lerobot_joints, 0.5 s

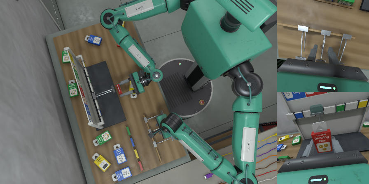R joints 75 18 -107 121 -7 -110 105, 558 -25 1009, 97 -10 -21, -10 -99 2, 51. L joints 67 61 -76 131 69 -88 63, 458 250 963, 17 -1 -98, -10 -99 0, 34. Torso joints 675. Base. Camera 595 251 2051, -11 -21 -97, -90 44 1
{"right_j1.pos": 75.3, "right_j2.pos": 18.0, "right_j3.pos": -107.2, "right_j4.pos": 121.0, "right_j5.pos": -6.7, "right_j6.pos": -110.1, "right_j7.pos": 105.0, "right_grip.pos": 46, "left_j1.pos": 66.9, "left_j2.pos": 60.7, "left_j3.pos": -75.6, "left_j4.pos": 131.5, "left_j5.pos": 68.5, "left_j6.pos": -88.5, "left_j7.pos": 63.1, "left_grip.pos": 31, "t1.pos": 674.6, "forward.pos": 0.0, "left.pos": 0.0, "turn_left.pos": 0.0}

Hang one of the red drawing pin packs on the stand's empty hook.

{"right_j1.pos": 75.4, "right_j2.pos": 18.2, "right_j3.pos": -107.3, "right_j4.pos": 119.5, "right_j5.pos": -7.7, "right_j6.pos": -108.6, "right_j7.pos": 105.6, "right_grip.pos": 43, "left_j1.pos": 66.8, "left_j2.pos": 60.7, "left_j3.pos": -75.6, "left_j4.pos": 131.5, "left_j5.pos": 68.4, "left_j6.pos": -88.4, "left_j7.pos": 63.1, "left_grip.pos": 31, "t1.pos": 675.6, "forward.pos": 0.1, "left.pos": 0.2, "turn_left.pos": 0.0}
